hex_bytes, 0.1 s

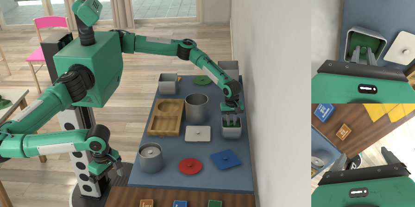R -251 872 856, 0 100 1, -60 1 -80, 106. L 301 1060 1409, 1 100 0, -100 1 4, 20. Base. Camera 1131, -5 54 84, 100 9 0

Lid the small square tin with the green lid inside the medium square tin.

87177487580280080F54C800800800800800800B30800800800
